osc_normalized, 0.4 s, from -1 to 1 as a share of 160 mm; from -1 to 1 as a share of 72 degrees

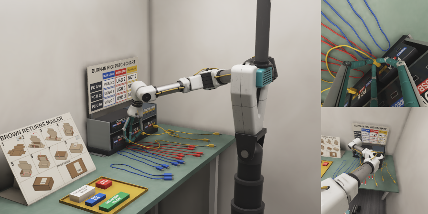R 720 -161 57, 24 -1 -97, 95 20 23, 9, tips 0 -10 200, 12 5 200, -9 3 200. Base. Camera -510 1583 781, 50 -83 -25, -86 -51 0

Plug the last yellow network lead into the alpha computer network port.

[0.000, 0.000, 0.000, 0.000, 0.000, 0.000, 1.00, 0.000, 0.103, -0.034, 0.033, 0.032, 0.034, -0.037, 0.010, 0.032, 0.000, 0.000, 0.000]
